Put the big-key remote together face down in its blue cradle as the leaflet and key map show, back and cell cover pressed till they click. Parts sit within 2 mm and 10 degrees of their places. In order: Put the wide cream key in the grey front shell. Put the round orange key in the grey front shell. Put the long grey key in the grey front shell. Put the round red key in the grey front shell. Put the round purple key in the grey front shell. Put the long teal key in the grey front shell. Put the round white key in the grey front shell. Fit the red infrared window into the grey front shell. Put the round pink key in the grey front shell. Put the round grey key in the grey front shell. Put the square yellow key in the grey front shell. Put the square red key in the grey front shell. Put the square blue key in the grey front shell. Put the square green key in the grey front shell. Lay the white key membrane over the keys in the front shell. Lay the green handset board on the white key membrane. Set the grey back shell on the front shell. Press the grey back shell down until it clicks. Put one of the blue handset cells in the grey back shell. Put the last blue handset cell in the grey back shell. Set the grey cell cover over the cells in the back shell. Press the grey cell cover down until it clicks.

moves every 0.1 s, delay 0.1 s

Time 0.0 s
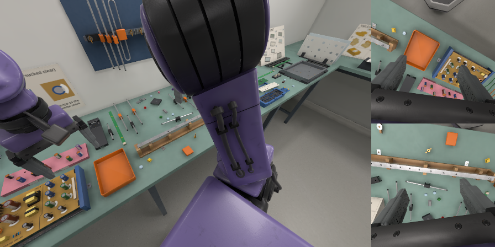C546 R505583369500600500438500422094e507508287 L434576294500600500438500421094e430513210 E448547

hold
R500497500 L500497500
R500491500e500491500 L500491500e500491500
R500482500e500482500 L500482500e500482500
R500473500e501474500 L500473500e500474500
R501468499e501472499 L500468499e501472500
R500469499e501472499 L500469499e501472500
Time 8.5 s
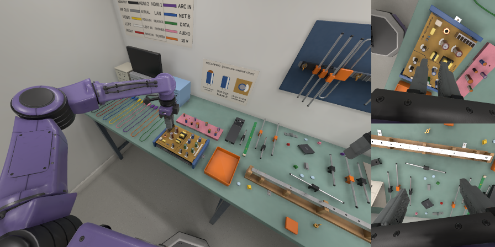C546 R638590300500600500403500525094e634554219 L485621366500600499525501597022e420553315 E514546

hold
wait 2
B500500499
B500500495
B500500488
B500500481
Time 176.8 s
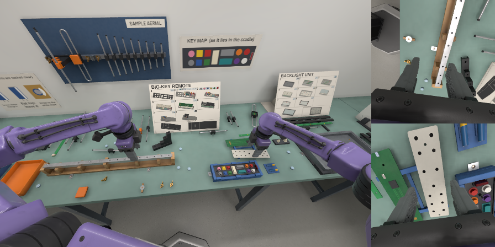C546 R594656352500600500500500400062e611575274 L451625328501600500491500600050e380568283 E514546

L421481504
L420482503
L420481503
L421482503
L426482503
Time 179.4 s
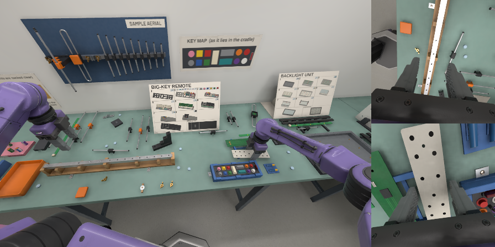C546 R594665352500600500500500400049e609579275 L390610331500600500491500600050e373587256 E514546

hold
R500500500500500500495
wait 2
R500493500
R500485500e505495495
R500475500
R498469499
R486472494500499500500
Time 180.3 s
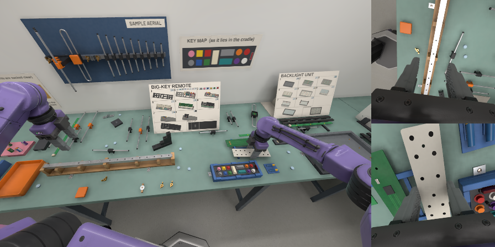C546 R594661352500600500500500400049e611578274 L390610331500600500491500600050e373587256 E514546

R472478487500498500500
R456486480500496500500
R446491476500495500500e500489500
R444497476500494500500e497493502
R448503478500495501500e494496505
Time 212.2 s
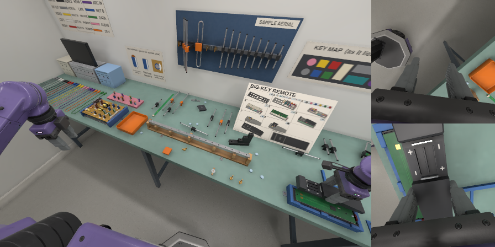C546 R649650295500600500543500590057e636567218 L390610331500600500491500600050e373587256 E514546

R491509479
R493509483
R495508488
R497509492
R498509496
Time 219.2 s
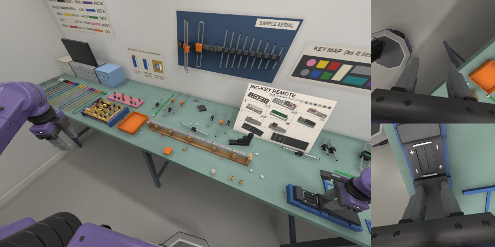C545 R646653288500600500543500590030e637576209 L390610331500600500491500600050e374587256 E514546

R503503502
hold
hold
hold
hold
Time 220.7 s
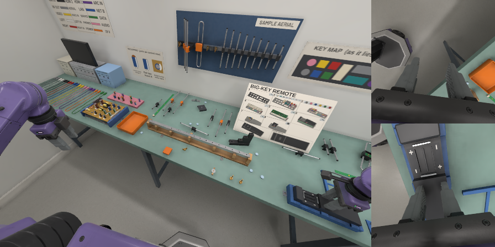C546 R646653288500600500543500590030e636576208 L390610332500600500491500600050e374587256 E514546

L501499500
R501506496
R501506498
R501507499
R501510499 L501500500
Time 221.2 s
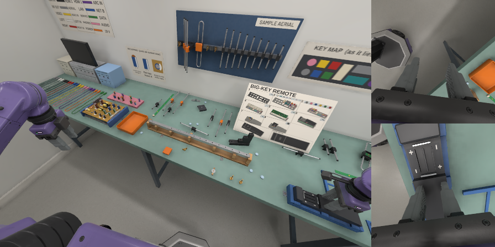C546 R646653288500600500543500590030e636577207 L390610331500600500491500600050e374587256 E514546

R501514499
R501518499
R501523499
R501526499
R501528498
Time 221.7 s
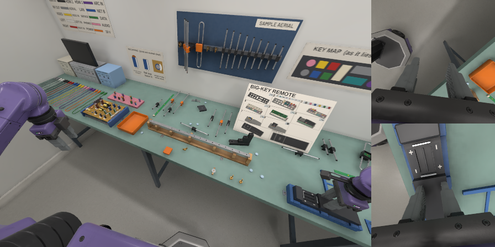C545 R647653289501600500543499590030e638575210 L390610332501600500491500600050e375587257 E514546

R504504503
hold
hold
hold
hold
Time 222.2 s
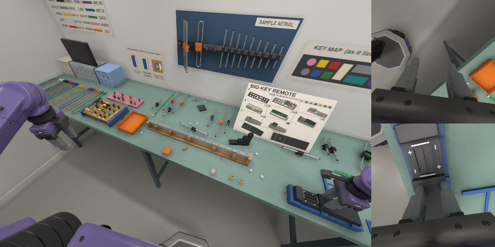C546 R646653289500600499543501590030e636575209 L390610331500600500491500600050e373587256 E514546

R501507499
R500508496
R500503496 L503500502
R500498496
R500497496
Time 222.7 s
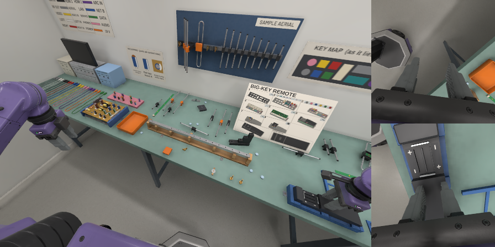C546 R646653288500600500543500590031e636576207 L390610331500600500491500600050e373587256 E514546

hold
hold
hold
hold
R500500501
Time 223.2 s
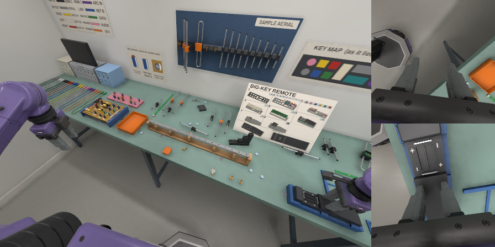C546 R645652287500600500543500590030e635579206 L390610331500600500491500600050e373587256 E514546

hold
hold
hold
R500494500
R500488500
R500479500
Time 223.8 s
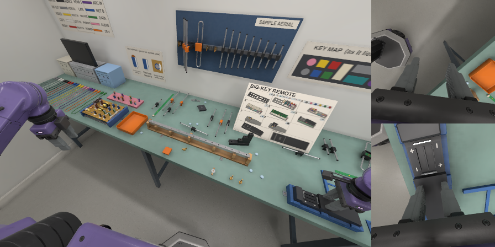C546 R645652287500600500543500590030e635578206 L390610331500600500491500600050e373587256 E514546

R502475499
R516482493
R533493486500500500485
R552504478
R565509473
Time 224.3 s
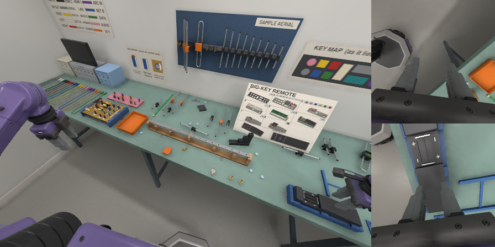C546 R648644286500600500543500590030e635582203 L390610331500600500491500600050e373587256 E514546

R571512470
R571514470
R565515472 L499500500
R559514476
R548512480
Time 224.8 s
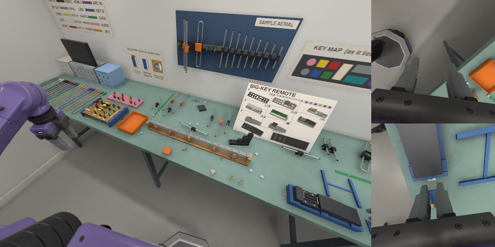C546 R674649275499600500543500590015e634583203 L390610331500600500491500600050e373587256 E514546

R538509485
R523505492
R512502496
hold
hold
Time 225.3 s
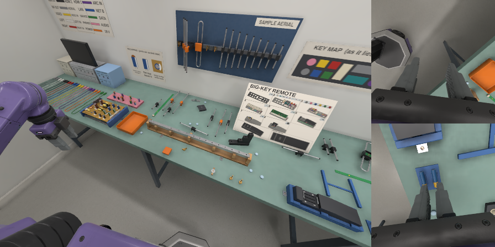C546 R691653268500600500543500590015e636575209 L390610331500600500491500600050e373587256 E514546

hold
R499509503e500489510
R498519504
R498527505
R499530504
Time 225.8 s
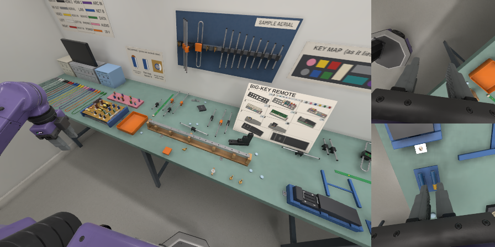C546 R691657269500600500543500590015e636573212 L390610331500600500491500600050e373587256 E514546

R500525502
R500518501
R500509501
hold
hold
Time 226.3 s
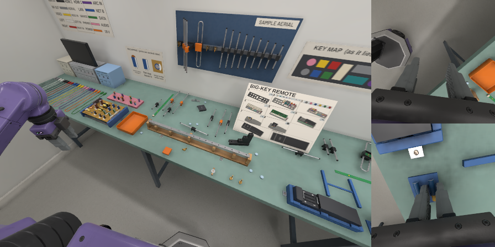C546 R691665269500600500543500590015e636570219 L390610331500600500491500600050e373587256 E514546

R500500500
hold
hold
R500500499500500500493
hold
R500500500500500500497
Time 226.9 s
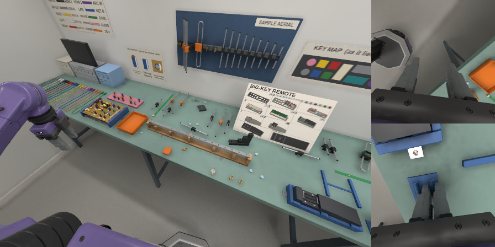C546 R691665269500600500543500590009e636570219 L390610331500600500491500600050e373587256 E514546

R500500500
hold
hold
R500492500
R500483500
R500471500
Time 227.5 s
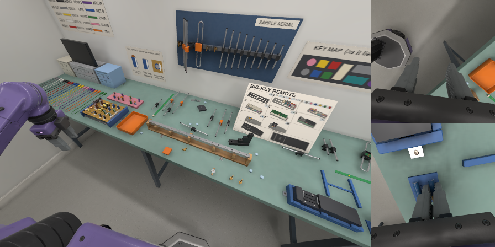C546 R691664269500600500543500590009e636570219 L390610331500600500491500600050e373587256 E514546

R497466500
R483468506500500501500
R466475514e497536467
R449478523e494542470
R439477527e495534481
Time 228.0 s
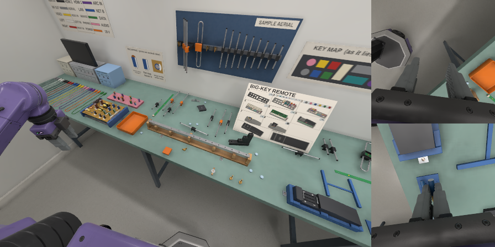C546 R684652272499600501543500590009e636575209 L390610331500600500491500600050e373587256 E514546

R433477529499500499500
R429482529
R428493530
R428504529
R432511528
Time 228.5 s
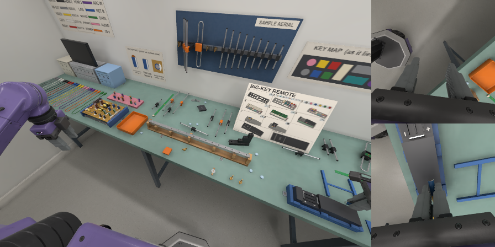C546 R657645285501600500543500590009e635582204 L390610331500600500491500600050e373587256 E514546

R438513525
R450511520e502463528
R461509515e500469525
R476506508
hold
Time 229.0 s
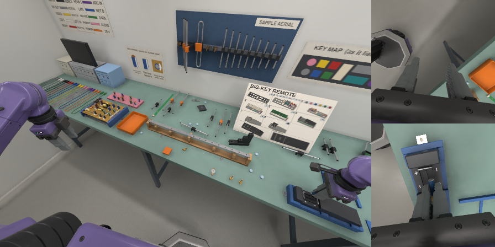C546 R635649294501600499543500590009e636568214 L390610331500600500491500600050e373587256 E514546

hold
hold
hold
hold
R500503500499500497500
R501506500497500494500
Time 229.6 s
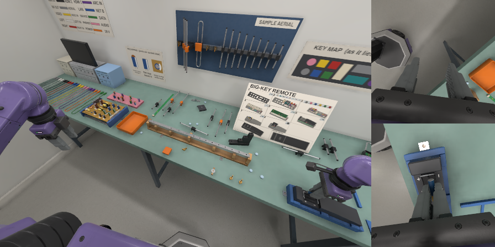C546 R633649294500600500543500590009e636566216 L390609331500600500491500600050e373587256 E514546

R501508500497500493500
R501508500498500494500
R500507500
R500506500
R499504500
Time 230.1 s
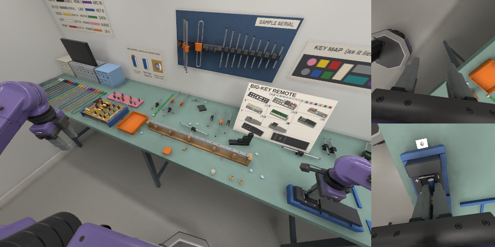C546 R634652294507600497543500590009e635562220 L390610331500600500491500600050e373587256 E514546

R498502501
R497502501501500502500
R498503501502500504500
R499504500503500506500
R500505500503500507500
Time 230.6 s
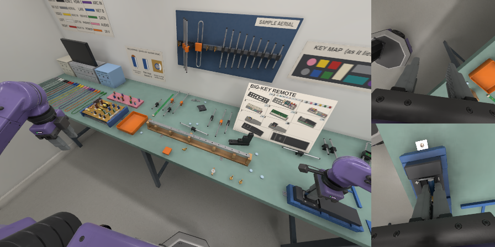C546 R633654295506600497543500590009e635562220 L390610331500600500491500600050e373587256 E514546

R500504501
R500502501501500503500
hold
hold
hold
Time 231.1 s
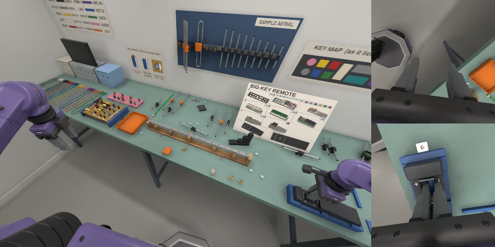C546 R633655295500600500543500590009e636565218 L390610331500600500491500600050e373587256 E514546

R500500500500500500505
hold
hold
R500500499
hold
hold
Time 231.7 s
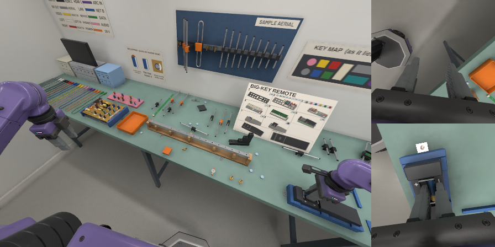C546 R633655295500600500543500590014e636565218 L390610331500600500491500600050e373587256 E514546

hold
R500494500
R500487500
R500479500
R502474498
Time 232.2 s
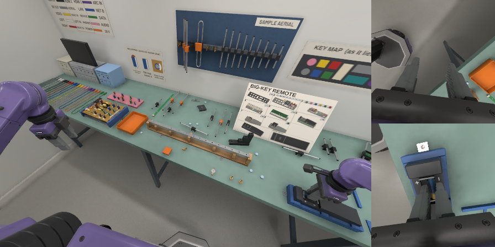C546 R633653294500600500543500590014e636565217 L390610331500600500491500600050e373587256 E514546

R516478491
R532485482
R550492472e496558463
R562495465
R570498460
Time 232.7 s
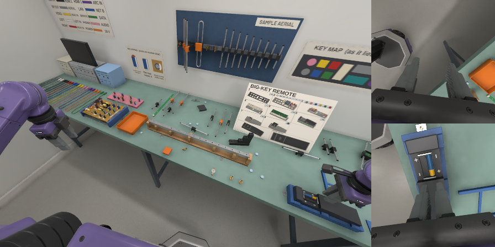C546 R644645289499600501542499591014e636577207 L390610331500600500491500600050e373587256 E514546

R572501458
R571508459e492523488
R569515459e496511494
R565519463e500498499
R559518467e503491504
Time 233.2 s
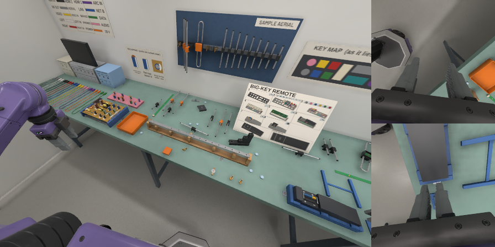C546 R670647274499600501543500590014e632591199 L390610331500600500491500600050e373587256 E514546

R548514473e504490506
R536509480e504490507
R522505487e503491504
R511502494
hold
